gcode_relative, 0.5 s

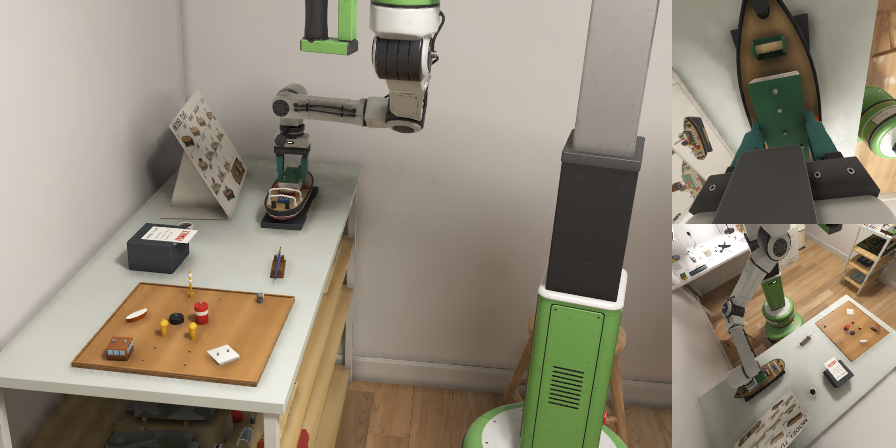R 742 -357 930, 0 0 -100, -97 -24 0, 56. Base. Camera -148 1606 1692, 33 -86 -39, -93 -37 2

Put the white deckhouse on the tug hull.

G91 G1 X-0.1 Y-0.4 Z-2.8 A0.4 B-0.2 C-0.2 S70.8
